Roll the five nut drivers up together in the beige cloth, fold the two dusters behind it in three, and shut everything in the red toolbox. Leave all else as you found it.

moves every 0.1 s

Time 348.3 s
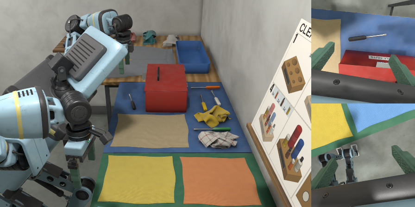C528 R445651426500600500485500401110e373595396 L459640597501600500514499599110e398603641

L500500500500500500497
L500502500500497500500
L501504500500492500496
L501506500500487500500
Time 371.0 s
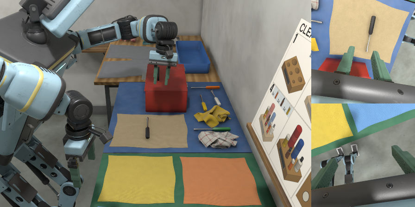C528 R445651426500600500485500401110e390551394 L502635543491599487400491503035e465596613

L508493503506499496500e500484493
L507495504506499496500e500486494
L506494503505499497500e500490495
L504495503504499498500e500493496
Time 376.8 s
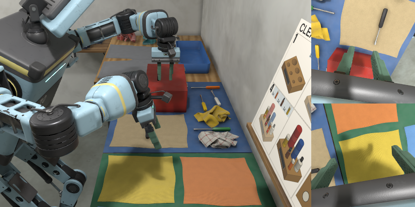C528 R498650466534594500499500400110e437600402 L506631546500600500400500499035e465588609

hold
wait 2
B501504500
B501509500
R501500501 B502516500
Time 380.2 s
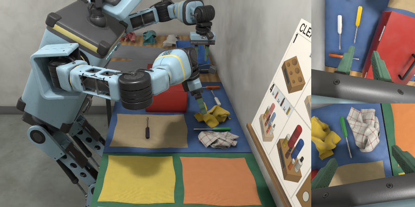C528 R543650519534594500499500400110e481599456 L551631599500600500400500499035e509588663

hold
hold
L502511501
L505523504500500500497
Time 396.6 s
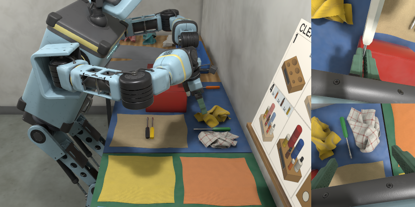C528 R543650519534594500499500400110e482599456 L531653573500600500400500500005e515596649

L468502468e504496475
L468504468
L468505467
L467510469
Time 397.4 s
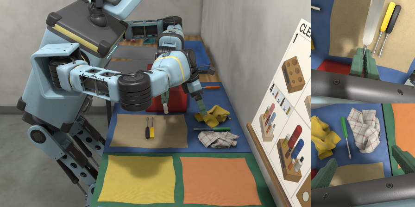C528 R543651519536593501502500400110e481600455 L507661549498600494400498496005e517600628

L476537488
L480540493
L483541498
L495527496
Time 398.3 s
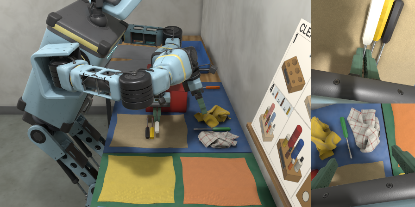C528 R543650519534594500499500400110e482599456 L499682545500600500400500500005e516610618

L500505500
L500509500
L499511500e500503499
L500511499
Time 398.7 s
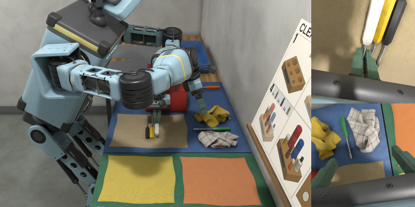C528 R543650519534594500499500400110e482599456 L499685545500600500400500500005e516612618

L500510499
L500508500
hold
hold
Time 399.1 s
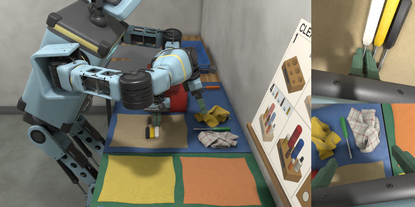C528 R543650519534594500499500400110e482600456 L499688545500600500400500500005e516614617

L500500500
hold
L500500500500500500510
L500500500500500500506
hold
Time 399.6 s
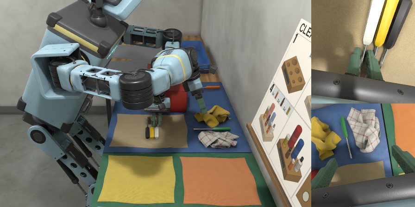C528 R543650519534594500499500400110e482600456 L499688545500600500400500500013e516614617

hold
hold
L500498500
L500496500
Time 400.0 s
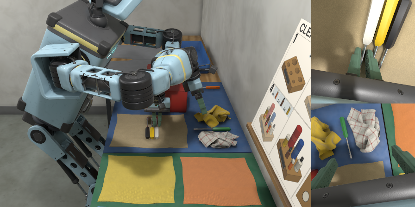C528 R543650519534594500499500400110e482600456 L499688545500600500400500500011e516613617

L500491500
L500487500
L500490500
hold
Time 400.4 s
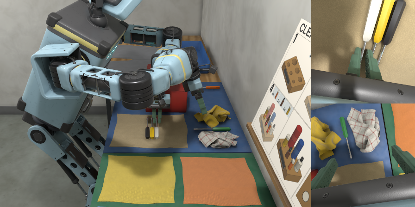C528 R543650519534594500499500400110e482600456 L499684545500600500400500500011e516611617

L500500500
hold
R500500500500500500496 L500498500500500500504
L502488501
R500500500500500500490 L504476503500500500505
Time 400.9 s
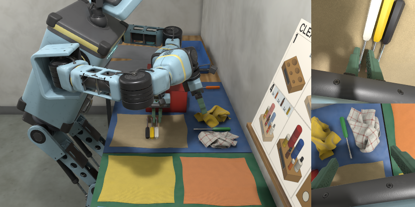C528 R543650519534594500499500400106e482600456 L499682545500600500400500500015e516610618

L506467507
R501500500500500500492 L509461511500498500504
R502500500 L515461516500495500500
R504500500500500500492 L519463521500493501504
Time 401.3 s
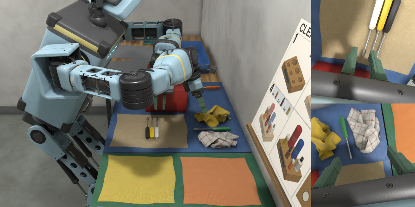C528 R543650519534594500499500400092e482600456 L503666550501600500400501497024e517601625

R505500501 L522467526500491501500e499480531
R505501502500500500493 L524472530501489500500e497480532
R506503504500500501500 L526479534501487500500
R507504505500500502494 L527486536500485500500
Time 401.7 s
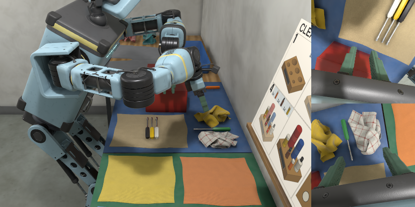C528 R546650520534594500499500400077e483599458 L513653562500600500402500481028e516594639

R507507506 L527492538500483500500
R508504507500500502494 L528493538500482500503
R507505507 L526495538501482500500
R507506507500500502495 L526497538501481500500
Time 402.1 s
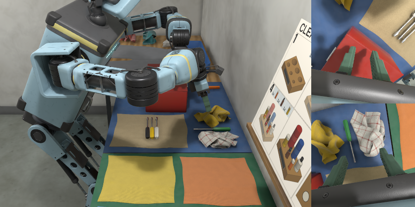C528 R549652522531595500499500400065e486600462 L523651577500600499409500459031e513594655

R507506507500500502500 L526498537501482500500
R507506508500501502494 L526500537500482500500
R507506507500501502500 L525500537500482500500
R507505507500500502495 L524500537501483500500e490499523
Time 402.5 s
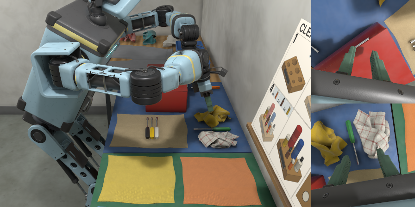C528 R552656526528596500499500400054e489602467 L536650595500600499425499433031e509595667

R508505507500500502500 L525500536501483500500e490498519
R508506508500500502495 L525499536500482499500
R508505508500500502500 L525500536500482499500
R507507508500500502495 L524502536501482500500
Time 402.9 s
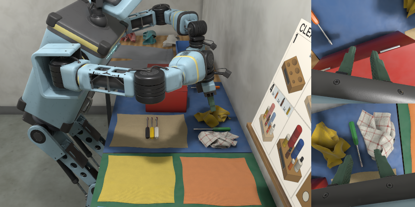C528 R555658529525597500499500400044e491603472 L546650610500600499445500416031e504595675

R508507507500500502500 L523504536501482500500
R508508507500500502496 L522505535500482500500
R508509507 L521509534500482500500
R508511507500500501497 L519512533500482500500
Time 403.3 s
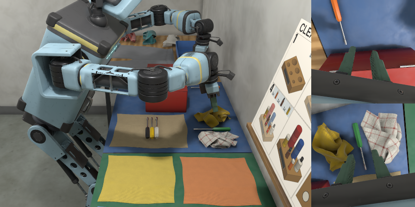C528 R559661532522598500498500400035e494605477 L556652626500600500470499405031e501597680

R509513506 L514521530501482500500
R509516505 L510529528501483499500e495508508
R509519505 L507535524500484499500
R508520504500500500500 L505536519500486500500
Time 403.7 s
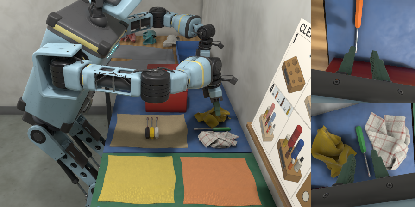C528 R562668535521598500499500400032e496609482 L561663638500600500495500400031e499601683

R505519503 L502536513500491500500
R503519501 L501533507500495500500
R501516500 L500528502
R500514500 L500523500
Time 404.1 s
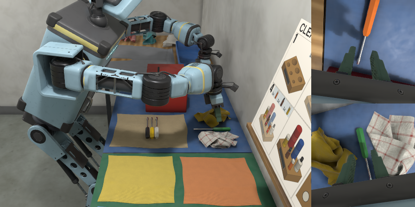C528 R564676535521598500498500400032e496613484 L562678642499600500505500400031e499608684

R500508501 L500513500
hold
hold
hold
hold
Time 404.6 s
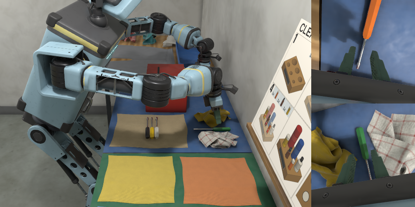C528 R564678536521598500498500400032e496614485 L562681642500600500505500400031e500609683

R500504499500500500497 L500504500500500500497
R500509499 L500507500
R500514499 L500510500
R501514500 L500511500500500500496
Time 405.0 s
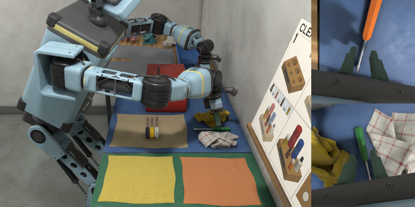C528 R564682535521598500498500400029e496616485 L562683642500600500505500400028e500610683

R501513500 L499511500
R500512500 L500509500
R499511500 L500507500
R500509500500500500497 L500506500
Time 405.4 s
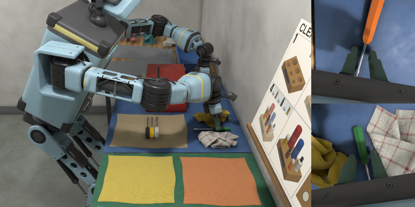C528 R564687535521598500498500400029e496619486 L562688642500600500505500400024e500612683

R500504500500500500497 L500504500
R500501500 L500502500500500500497
L500500500500500500497
R500500500500500500474 L500500500500500500479
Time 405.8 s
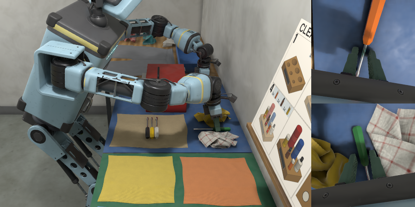C528 R564688535521598500498500400026e496619486 L562689642500600500505500400021e500612682

hold
hold
hold
hold
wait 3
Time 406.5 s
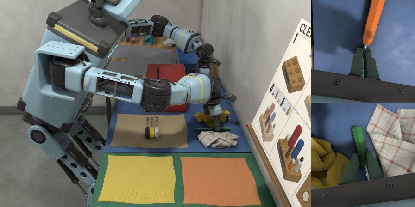C528 R564688535521598500498500400018e496619486 L562689642500600500505500400005e500612682

R500490500 L500488500
R500480500 L500475500
R498472499500502500500 L500464499500501499500e498482504
R494471498500504500500 L500460498500502500500
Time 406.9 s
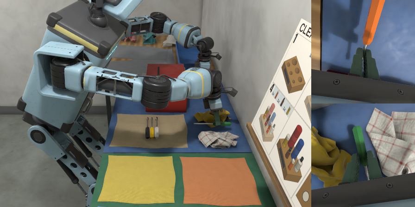C528 R563680535521598499497500400018e496616485 L562677641500600500504500400005e499608684

R490472498500507500500 L500456495500504500500
R485475498500510500500 L500456492500506500500
R480480497500513500500 L499459490500508500500
R477483497500515500500 L497464489500510500500
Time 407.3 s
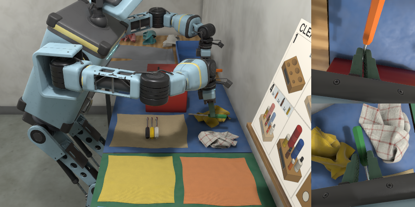C528 R557670534521598496483500401018e495610480 L561661639500600500496500400005e499601684

R476489497500517500500 L495472489500512500500
R476493499500517500500 L494480489500514501500
R476495499500517500500 L493486489500514500500
R475496499501518500500e497494493 L492489488500515500500
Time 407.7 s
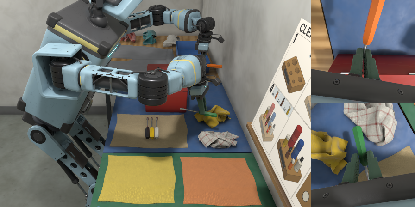C528 R546666534519598491456500410018e493607476 L558651633500600500474500404005e499598683

R475497499501518500500 L491491489500515500500
R475499500500517500500 L491493489500515500500
R475500500500517501500 L491496489500515500500
R475500500500518500500 L491496489500516500500
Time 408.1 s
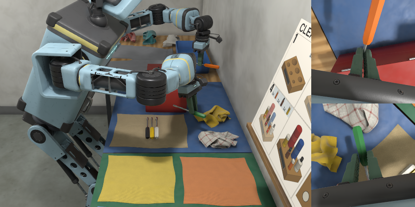C528 R535665534516598486435500424018e492606473 L554648628500600500452500412005e500596682

R475500500501518500500 L490496489500516500500e501496499
R475501500501517500500e499499498 L490496489500516500500e500495498
R475501500500517500500e499501497 L490497488499516500500
R474502500500517500500 L489498488499517500500
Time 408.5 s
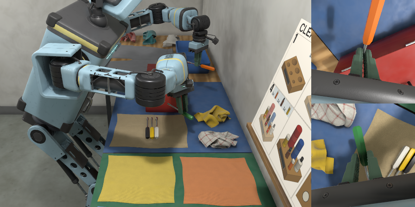C528 R524666534512598483417500444018e492606472 L550647623500600500432500426005e500595682

R473501501500517500500 L489496488500517500500
R473503500500517500500 L489497488500517500500
R474504500501517500500 L488498488500517500500
R474504500501516500500 L488499489500517501500
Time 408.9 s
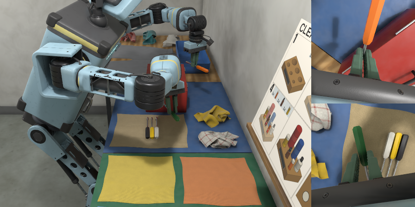C528 R513667534508598481406501466018e491608471 L545646618500600500416500446005e500595681

R473505500500515500500 L487498489500517501500
R473506500500514500500 L487499489499517500500
R474508500500513501500 L486499488499517500500
R475509500500512500500 L486500489500517500500e501496497
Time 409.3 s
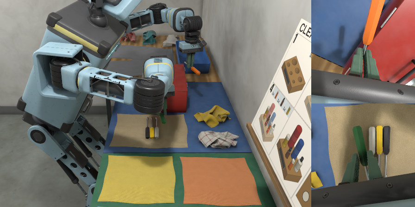C528 R501670534503598479401500486018e491611470 L539645613500600500405500469005e501595680

R477510500500510500500 L486500489500517500500
R478510500501509500500 L487500490500516500500
R483510500501508500500e499504501 L489499491500513500500
R487512500500506500500e499506500 L491500493500511500500
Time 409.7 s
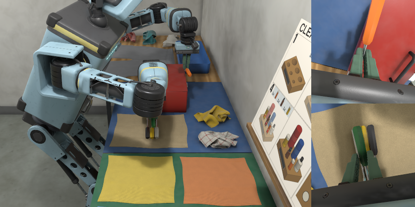C528 R493674534501598479400501499018e490615469 L534645609500600500400500491005e502594679

R492514501500503501500e499509501 L494500494499510500500
R496516501500501501500 L496501496499508500500
R500511500 L497500498500505500500
R500504500
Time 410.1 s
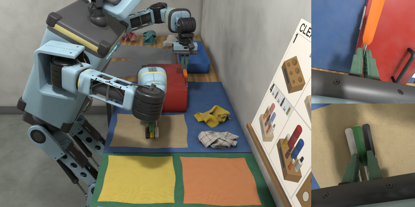C528 R491679535499598479400500501018e490618470 L532646608500600500400500501005e502594679

hold
hold
R499502500
R497505500
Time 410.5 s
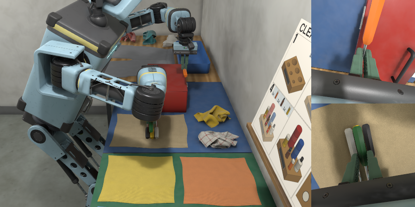C528 R491680535500598479400500501018e490619470 L532645608500600500400500501005e502594678

R496508500
R497508500
R498507500
R499506500
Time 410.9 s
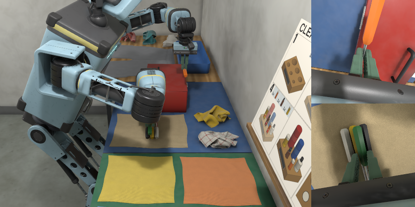C528 R490683535500598479400500500018e490621470 L532645608500600500400500501005e502594678

hold
hold
hold
R500500500500500500510
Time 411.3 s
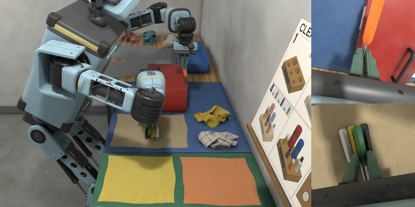C528 R490684535500598479400500500018e489621470 L532645608500600500400500501005e502594678

R500500500500500500507
hold
hold
R500499500500500500503
